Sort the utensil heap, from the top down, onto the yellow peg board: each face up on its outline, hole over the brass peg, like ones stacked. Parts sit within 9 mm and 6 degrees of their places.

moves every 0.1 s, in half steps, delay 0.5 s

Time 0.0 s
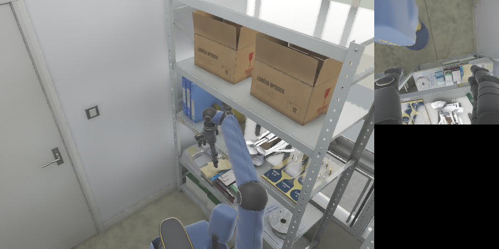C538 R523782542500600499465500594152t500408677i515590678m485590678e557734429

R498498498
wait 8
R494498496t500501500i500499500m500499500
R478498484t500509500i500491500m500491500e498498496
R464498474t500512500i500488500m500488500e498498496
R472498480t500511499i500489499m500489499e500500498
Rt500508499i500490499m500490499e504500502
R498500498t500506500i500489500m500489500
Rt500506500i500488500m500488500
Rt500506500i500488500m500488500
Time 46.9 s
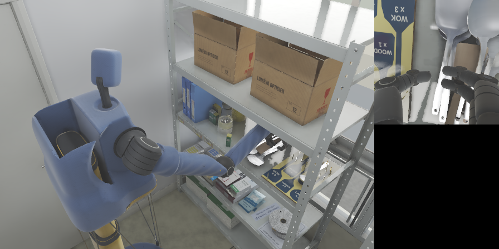C538 R633827604497599488435507576021t500477659i515521660m485521660e539792530

R482498518
hold
hold
hold
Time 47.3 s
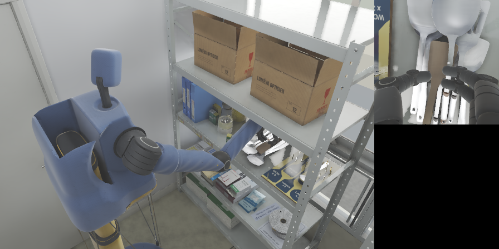C538 R623828618496599485434509575021t500477659i515521660m485521660e535790537

R498508502496500502500t500501500
R498518502494502504500
R498518502
R496514500
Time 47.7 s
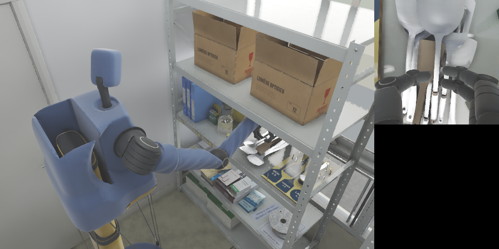C538 R620829621495599484434509574021t500477659i515521660m485521660e534790539

R496508498
hold
hold
hold
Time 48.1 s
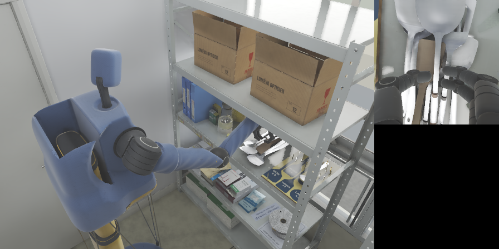C538 R620832621493598482434509575020t500478659i515521660m485521660e535787540

Rt500504500i500495500m500496500
Rt500505500m500495500
Ri500494500m500495500
Rt500504500i500494500m500495500
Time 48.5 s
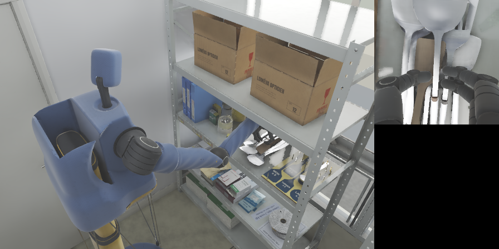C538 R620834621493598482434509575020t500478659i515521660m485521660e534788540

Rt500503500i500494500m500495500
Rt500503500i500494500m500495500
Rt500504500i500494500m500495500
Rt500500499i500498499m500499500
Rt500504497i500496497m500497498
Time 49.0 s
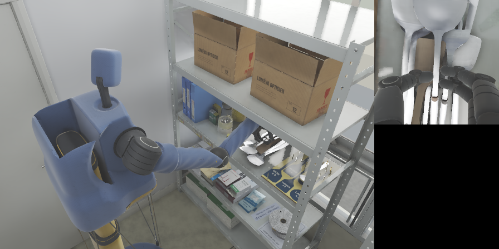C538 R620834621493598482434509575010t500483659i515515661m485516660e534788540

Rt500507494i500494495m500495496
Rt500510494i500492495m500493496
Rt500509494
Rt500510494i500491495
